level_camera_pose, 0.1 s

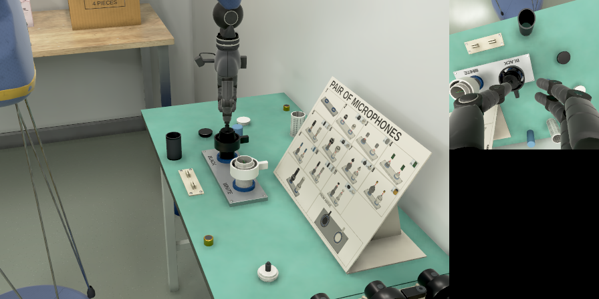R 5 629 1375, -1 100 0, 1 0 100, 47, tips 0 -37 178, 15 33 179, -15 33 178. Base. Camera 1576, 0 48 88, 100 0 0
R501657594499600500501500600047t500500500i500500500m500500500 B500500500

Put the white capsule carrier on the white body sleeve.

R501657594499600500501500600046t500500499i500501499m500502500
